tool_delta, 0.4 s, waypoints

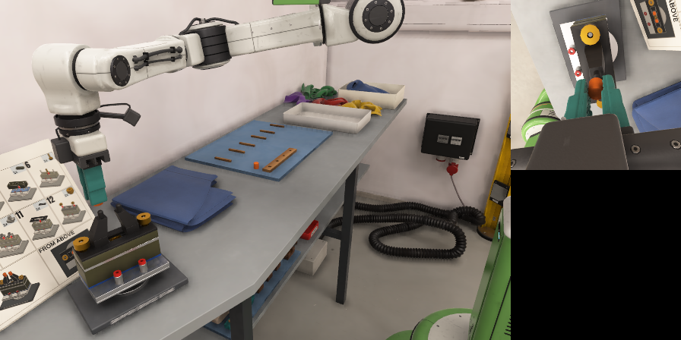R -301 320 598, -1 100 0, -65 0 76, 17. Base. Camera 1397, -1 42 91, 100 3 0

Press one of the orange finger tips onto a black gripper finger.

R499501502500500500483 B500500500
